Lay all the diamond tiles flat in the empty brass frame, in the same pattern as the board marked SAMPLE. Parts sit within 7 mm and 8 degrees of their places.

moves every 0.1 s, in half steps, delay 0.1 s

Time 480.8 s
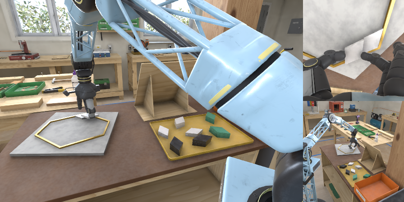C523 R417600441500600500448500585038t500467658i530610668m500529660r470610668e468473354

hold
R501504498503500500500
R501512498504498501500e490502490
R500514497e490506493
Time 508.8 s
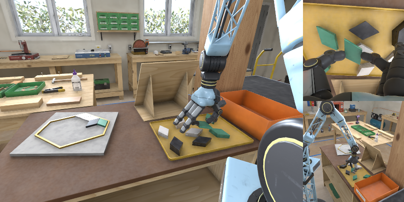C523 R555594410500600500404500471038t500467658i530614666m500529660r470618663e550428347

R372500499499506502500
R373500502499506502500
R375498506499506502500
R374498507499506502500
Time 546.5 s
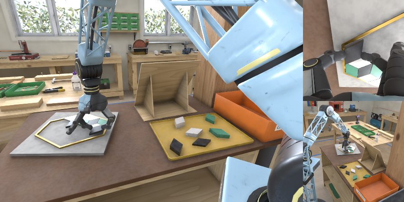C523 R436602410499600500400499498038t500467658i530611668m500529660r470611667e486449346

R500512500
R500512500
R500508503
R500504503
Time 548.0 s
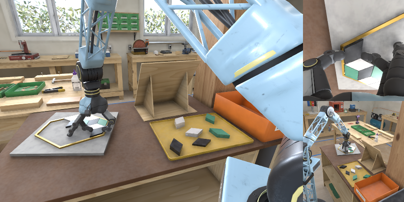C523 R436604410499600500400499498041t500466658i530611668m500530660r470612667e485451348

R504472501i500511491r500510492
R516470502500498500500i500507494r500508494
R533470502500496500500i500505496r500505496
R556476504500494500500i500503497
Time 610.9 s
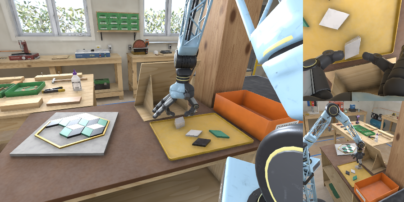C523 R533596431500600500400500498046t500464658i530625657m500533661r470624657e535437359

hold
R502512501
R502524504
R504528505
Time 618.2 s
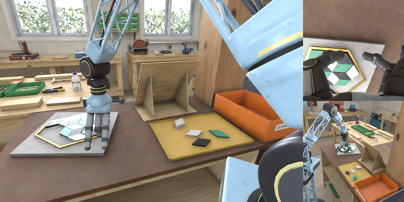C523 R449599402500600500501500400045t500464658i530624657m500533661r470625656e507442354

R619500529498560499500
R618500531501558498500
R619498534501558498500
R616498537498560499500e532490501
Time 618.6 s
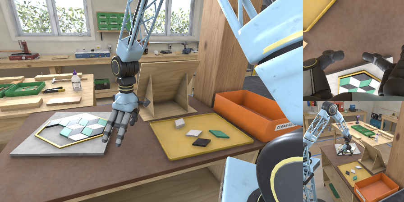C523 R475599408500600500456500410045t500464658i530624657m500533661r470625657e517437353

R616500542498560499500
R613500545501560498500
R612500546501560498500
R613500549500558500500
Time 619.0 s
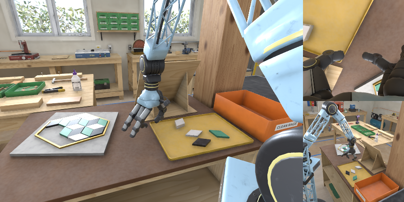C523 R500599416500600500421500439046t500464658i530624657m500533661r470625657e524435354

R609500551500558500500
R598500549501554498500
R582500544501546498500
R563500533500534500500
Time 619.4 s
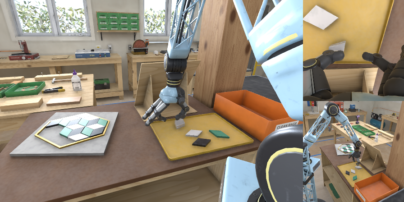C523 R524599427500600500402500479046t500464658i530624657m500533661r470625657e532437358

R544500524500522500500
R522500511501512498500
R505500504
hold
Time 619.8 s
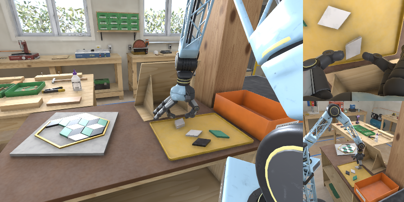C523 R534599432499600500400499498046t500464658i530624657m500533661r470625657e535439361

hold
R499510502500496500500
R499522502500494500500
R500528500
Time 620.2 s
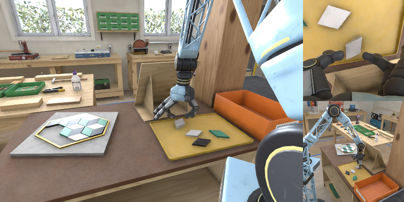C523 R534600432500600500400500497046t500464658i530624657m500533661r470625657e535439361

R500524500500496500500m500498500
R500516500t500504500m500494500
R500510500
Rt500503500m500495500
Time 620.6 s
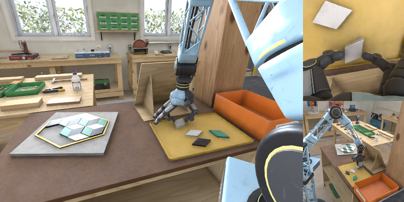C523 R534605433500600500400500494043t500465658i530624657m500531660r470625657e535442365

Rt500504500m500499500
Rt500502499i500499501m500497499r500499501
Rt500503499i500497503m500496498r500494505
Rt500502499i500496504r500493506
Ri500494505r500492506
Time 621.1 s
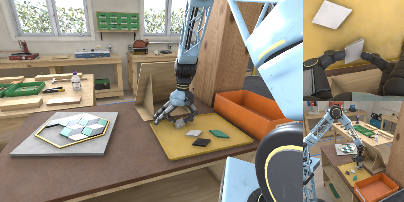C523 R534605432500600500400500494038t500467658i530624657m500529661r470624657e535442365

Ri500492506r500492506
R500498500i500492506r500493505
R500494500
R500486500i500495503r500497502
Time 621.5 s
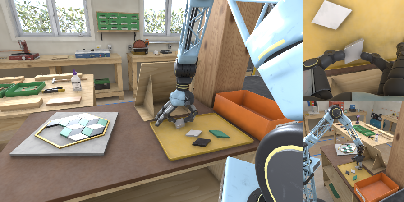C523 R534605432500600500400500494038t500467658i530615664m500528661r470614666e535442365

R500482497
R489482487500504500500
R476482478500508500500
R458486462500510500500
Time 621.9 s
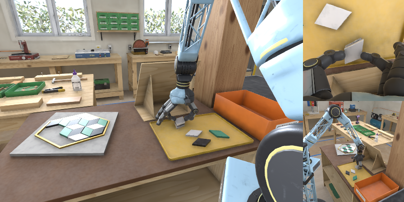C523 R533602431500600500400500496038t500467658i530610667m500528660r470611667e534440362

R440490449498514499500
R419494444498518499500e439486461
R402498444500522500500
R392500452500524500500
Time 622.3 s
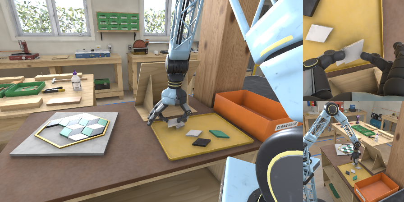C523 R520600422500600500400500506038t500467658i530610667m500528660r470611667e526436355

R387500465500522500500
R382500479498522499500
R379500489499522502500
R381500498499522502500
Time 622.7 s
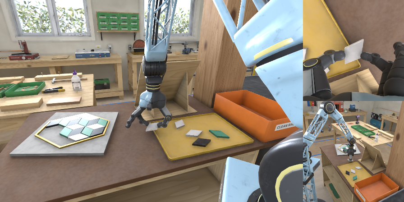C523 R496600414501600500403501524038t500467658i530610667m500528660r470611667e510437348

R383500505500522500500
R381500508500522500500
R380500509499522502500
R382500513500524503500e431536487
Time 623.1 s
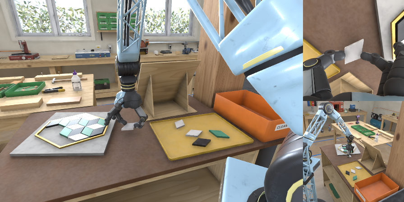C523 R470600415501600500409501541038t500467658i530610667m500528660r470611667e495442345

R381500515502524501500
R380500512502522501500
R383500512502522501500
R384500510500522500500
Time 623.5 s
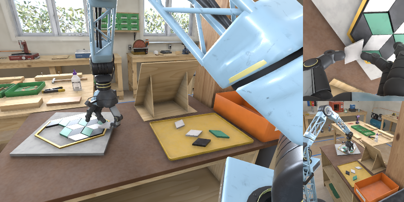C523 R443600418501600500417501556038t500467658i530610667m500528660r470611667e480451343

R380500505499522502500
R380502502500522503500
R382500499502522501500
R382500496502522501500
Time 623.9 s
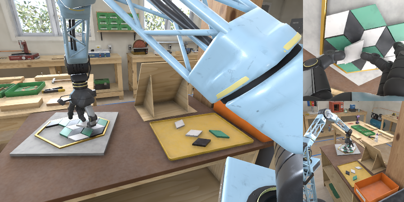C523 R417600420501600499429501570038t500467658i530610667m500528660r470611667e467463341

R384502493500522503500
R395500491500520503500
R410500492502518501500e458556487
R431500492502514501500
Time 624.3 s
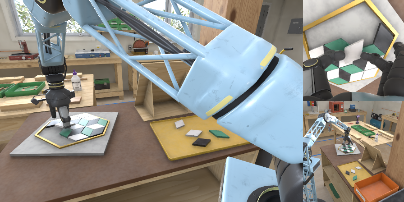C523 R393600419501600499441501581038t500467658i530610667m500528660r470611667e456476339

R452500495500508503500
R477498501500504503500
hold
hold
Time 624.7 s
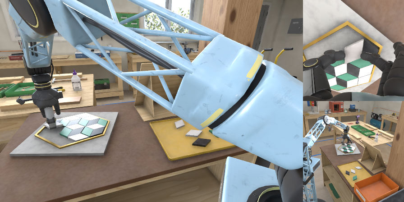C523 R381600418500600500448501585038t500467658i530610667m500528660r470611667e451484338

hold
R502504501
R500510503
R499512502
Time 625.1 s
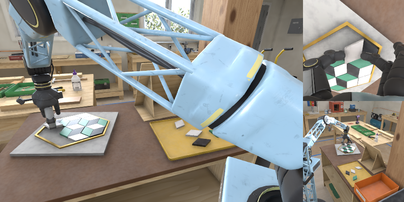C523 R381600418500600500448500585038t500467658i530610667m500528660r470611667e451484338

R499512502
R502510501
R503510502
R505506504
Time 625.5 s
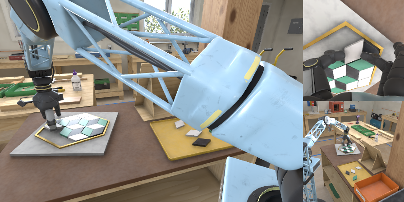C523 R381603418500600500447500585038t500467658i530610667m500528660r470611667e450486339

R504504505
R502500504
hold
hold
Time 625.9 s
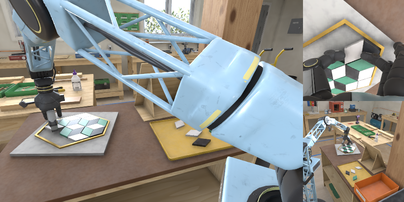C523 R382604419500600500447500585038t500467658i530610667m500528660r470611667e450486340

R500500500m500498499
R500502500t500501500m500499500
Rt500499500m500501500
hold
R500496500t500498500m500502500
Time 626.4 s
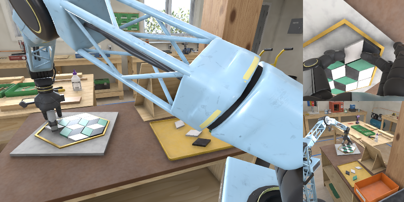C523 R382604419500600500448500585038t500467659i530610667m500528660r470611667e450486340

R503490500t500498500m500502500
R516484499t500497500i500505497m500505500r500504497
R532482496501498498500t500498500i500509494m500504500r500509494
R556482494i500511492r500511492
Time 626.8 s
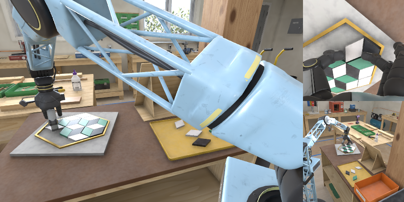C523 R383603419500600500448500585043t500465658i530611667m500531660r470612667e451484339

R577484489498496499500i500509493r500508493
R598490487r500504496
R611496486500496500500t500500499i500503497r500504496
R618498484500496500500r500505496e545432488
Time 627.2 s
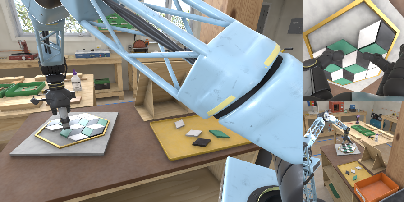C523 R399600417500600500446500584046t500464658i530623658m500534660r470620661e458471337

R619498485498496499500i500501499
R618500484500496497500r500505496
R619500485500496497500r500502498
R619498485500496497500
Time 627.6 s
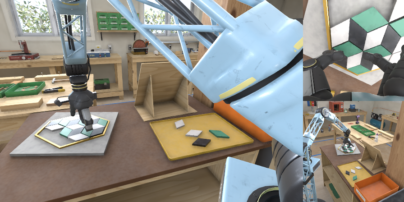C523 R425600413499600500443500582046t500464658i530624657m500534660r470624658e469457335

R618498484498496499500r500501499
R618498484498496499500
R619498485500496497500r500503497
R618500487500496497500e549466504
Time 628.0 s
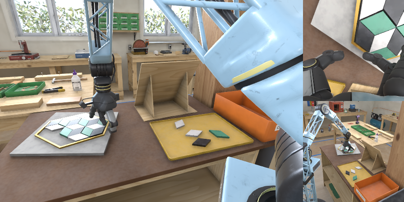C523 R451599409499600500440500580046t500464657i530624657m500534660r470623659e481446336

R617500485498496499500e551468505
R618500487498496499500
R619498485500496497500
R619500485501496498500
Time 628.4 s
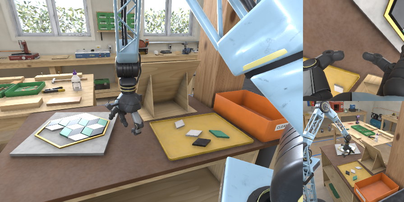C523 R477599406500600500437500578046t500464657i530624657m500534660r470622659e494438338

R618500484500496500500
R619498485498496499500
R619498485
R619500485500496497500
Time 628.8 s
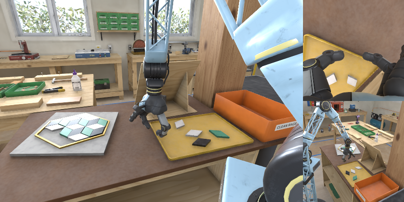C523 R503599402499600500435500576046t500464657i530624657m500534660r470622659e509432340

R619500485
R619500485500496500500
R616504483500496500500
R607506486500496497500
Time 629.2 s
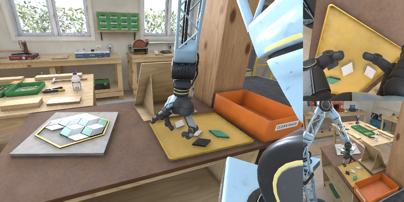C523 R529599398499600500432500574046t500464657i530624657m500534660r470622659e524429343

R590506488e541500512
R567506492498498499500e529502511
R548504495
R525504496
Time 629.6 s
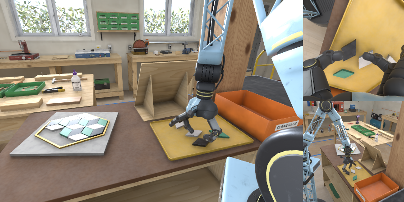C523 R549601395500600500431500572046t500464657i530624657m500534660r470622659e535428345

R507502497501500498500
R500500500
hold
hold
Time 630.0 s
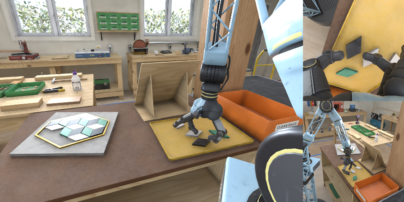C523 R552601395500600500430500572046t500464657i530624657m500534660r470622659e537428346

R500500500500492500500
R497502500500484500500
R500512500500488500500
R500522500
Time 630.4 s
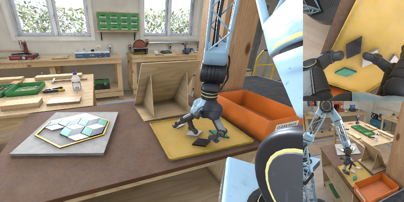C523 R552601395500600500426500568046t500464657i530624657m500534660r470622659e537428346

R500526500
R500522500m500498499r500502498
R500516500t500504500m500495499
R500510500m500495500
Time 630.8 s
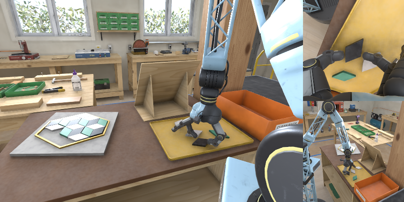C523 R552606395500600500425500566046t500464657i530624657m500533660r470622659e538431351

Rm500495500r500503497
Rt500505500m500496500
Rt500502500i500499501m500498499r500503497
Ri500496504m500497499r500500499
Ri500495505r500499501
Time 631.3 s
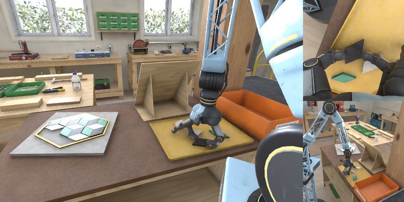C523 R552607395500600500425500566038t500468658i530624657m500529661r470621660e538432352

Ri500493506r500498501
Ri500494505
R500494500i500497503r500499501
R497486500500498500500i500497502r500494504
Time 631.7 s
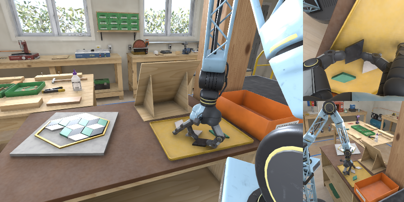C523 R552607395500600500425500566038t500468658i530617663m500529660r470617663e538432352

R484478501t500503499i500499501m500496498
R466470503500496500500r500497502
R440470504500492500500i500504497r500498501
R419474506500488500500
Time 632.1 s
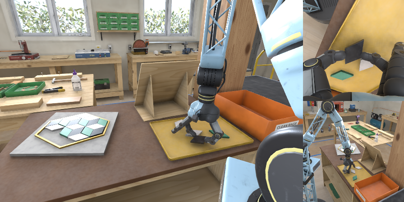C523 R548603395500600500424500565038t500468658i530614666m500529660r470612667e536429347

R398486508500486500500
R382496506500486500500
R377500507500484500500
R375500509500484500500
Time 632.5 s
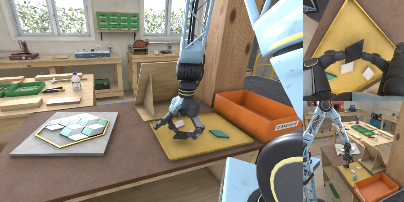C523 R527600397500600500418500557038t500468658i530617664m500529660r470610668e525428342

R377500507499484502500e434514489
R374500507499484502500e435516490
R374500507500484500500
R378500508502484501500
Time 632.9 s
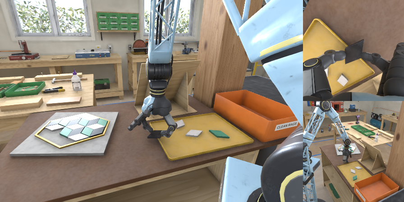C523 R500600399501600500412501547038t500468658i530617664m500529660r470610668e510432340

R377500507500484503500
R377500507500484503500
R377500507500484500500
R377500507500484500500
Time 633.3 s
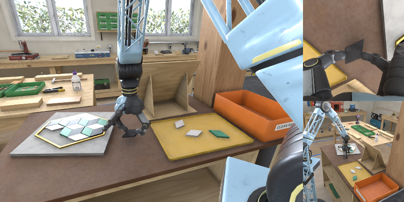C523 R473600401501600500407501536038t500468658i530617664m500529660r470610668e497437339

R375500509500484503500
R378500508500484503500
R378500508500484503500e445538497
R377500507500484503500
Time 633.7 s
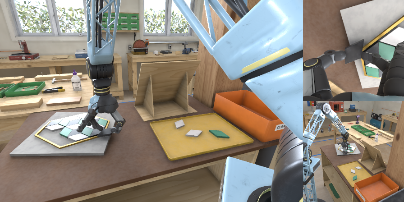C523 R446600403501600500403501524038t500468658i530617664m500529660r470610668e485444339

R377500507502482501500
R377500510502484501500
R377500507500484503500
R379500507500484503500
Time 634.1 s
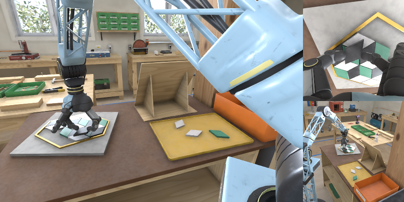C523 R418600406501600500401501512038t500468658i530617664m500529660r470610668e473454339

R391500508502486501500
R407500506502488501500
R428500505500490503500
R450498504500494503500
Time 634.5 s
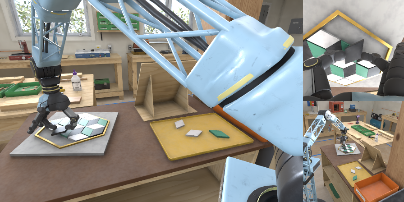C523 R394600407501600500400501501038t500468658i530617664m500529660r470610668e463467341

R476498502
hold
hold
hold
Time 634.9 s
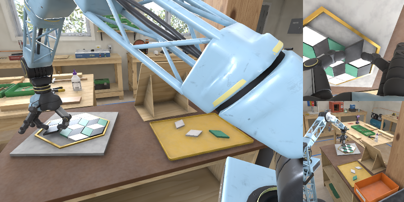C523 R388600408500600500400500498038t500468658i530617664m500529660r470610668e460471341

R500506503500498500500
R500510503m500497499
R500512503501500498500
R500510500
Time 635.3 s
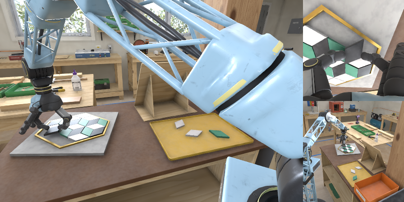C523 R388601408500600500400500497038t500468658i530617664m500529660r470610668e460471342

R501512498
R502512501
hold
R502502501
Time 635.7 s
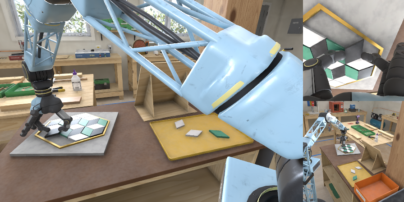C523 R388604408501600500400501498038t500468658i530617664m500529660r470610668e459473342

hold
hold
hold
R500500500t500501499m500498499
R500502500t500501500m500499500
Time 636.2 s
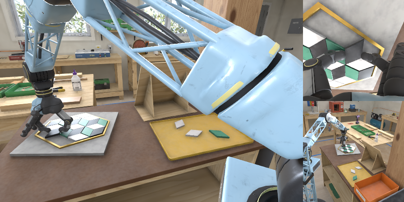C523 R388604408501600501400501498038t500468658i530617664m500529660r470610668e459473342

Rt500499500m500501500
hold
R500496500t500498500m500502500
R500492500t500497500m500502500
